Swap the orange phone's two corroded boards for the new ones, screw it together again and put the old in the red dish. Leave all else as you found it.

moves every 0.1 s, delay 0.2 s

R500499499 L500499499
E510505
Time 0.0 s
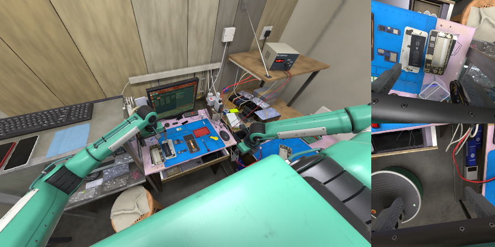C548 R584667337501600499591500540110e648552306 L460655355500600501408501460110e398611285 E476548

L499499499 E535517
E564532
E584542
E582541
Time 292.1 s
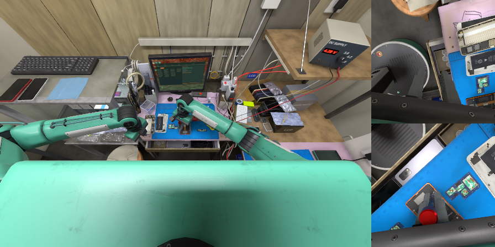C560 R495681346482597484428498569006e579637298 L445663322500600500542500591027e360593287 E500560

R502505498499537500500
R502505498499520500500
hold
hold
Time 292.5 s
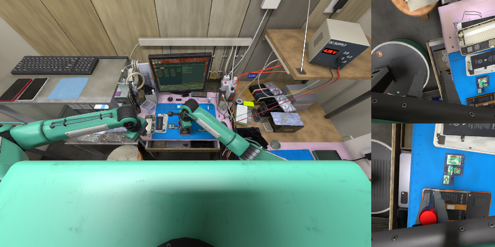C560 R495681346475597498482497598006e579643288 L445663322500600500542500591027e360593288 E500560

hold
R501502499
R501499499499500499500
R501498499499490499500
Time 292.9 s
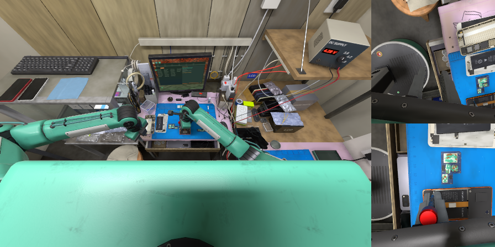C560 R495681346474597499484497599006e579643288 L445663322500600500542500591027e360593288 E500560

R501498499500477499500
R501498499500461499500
R501498499499450499500
R501499499499444499500
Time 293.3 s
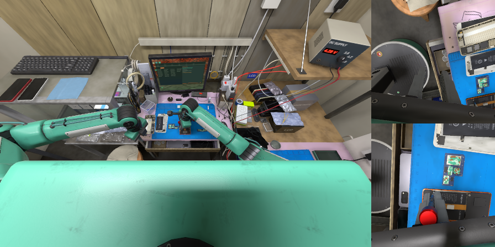C560 R495681346477597493462498592006e580639294 L445662322500600500542500591027e360593287 E500560

R501499499500443499500e489477531
R501499499500443499500
R501498499500443499500
R501498499500442499500
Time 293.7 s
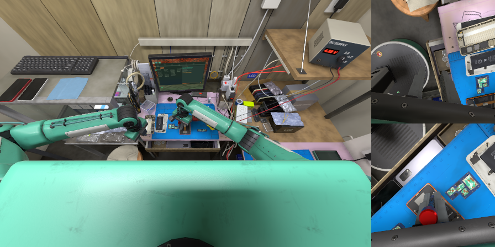C560 R495681346492597478406500535006e576629307 L445663322500600500542500591027e360593287 E500560

R501499499500443499500
R500499499500443499500e485481518
R500499499500442499500
R500499499500443498500
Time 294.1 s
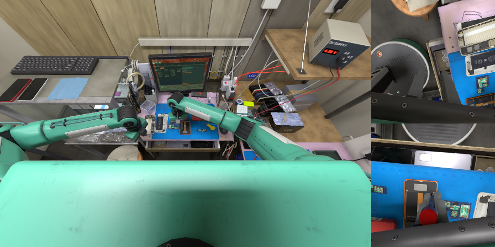C560 R495681346513597479412502453006e571620317 L445663322500600500542500591027e360593287 E500560

R501499499500443498500
R501499499499443499500
R502499499499443499500e504484511
R501499499499443499500
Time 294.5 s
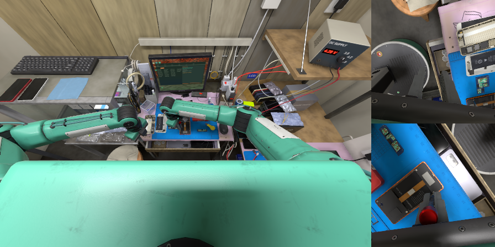C560 R495681346527596497477503403006e569612324 L445663322500600500542500591027e360593287 E500560

R501499499499443499500
R501499499500442499500
R501499499500443499500
R501499499499443499500
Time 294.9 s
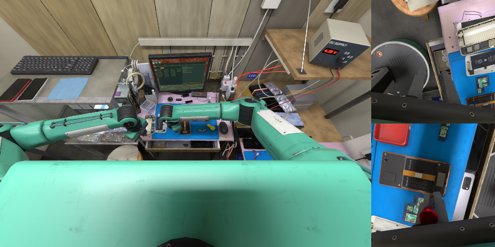C560 R495681346523596517557501418006e573603329 L445663322500600500542500591027e360593287 E500560

R501499499499444498500
R501500499500449499500
R501500499500457499500
R501501499499470499500
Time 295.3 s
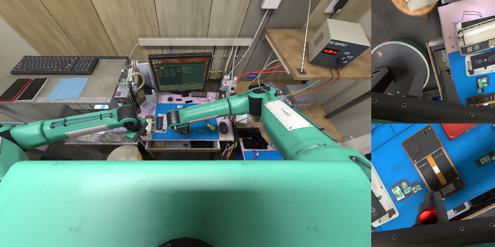C560 R495681346505596529599499486006e580593333 L445663322500600500542500591027e360593287 E500560

R501502499499480499500
R501501499500490500500
hold
R501501499500500500500
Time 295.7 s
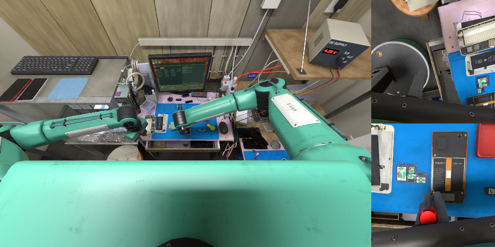C560 R495681346494596528596498527006e582588334 L445663322500600500542500591027e360593287 E500560

hold
hold
R501499499
R500498500
